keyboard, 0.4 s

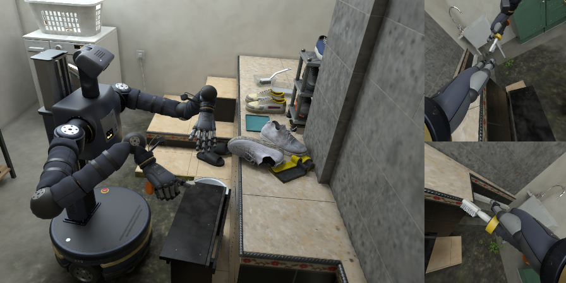R -102 732 797, 15 98 -15, 79 -21 -57, 0, tips 65 96 78, 21 42 88, 5 38 83, -11 38 76, -29 41 67. L -16 706 1109, -13 98 -14, -8 14 99, 30, tips 55 -104 74, 27 -143 97, 4 -154 102, -18 -145 98, -40 -123 85. Base. Camera 1564, 3 53 85, 100 -6 0

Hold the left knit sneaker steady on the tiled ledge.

B 0 0 2.9
